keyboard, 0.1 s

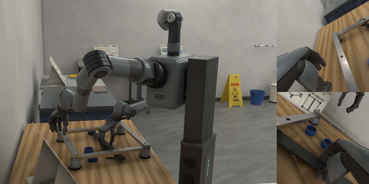R -157 679 1666, 3 99 -10, -86 -2 -51, 24, tips 18 27 123, 25 68 124, 6 67 124, -14 66 121. L -375 547 1498, 0 100 0, 66 0 -75, 44, tips 17 -17 124, 26 -77 125, 6 -77 125, -15 -77 121. Base. Camera 712, 1 22 98, 100 -3 0

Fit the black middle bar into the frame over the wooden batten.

R> a4 w1 q5 x15 L> x1
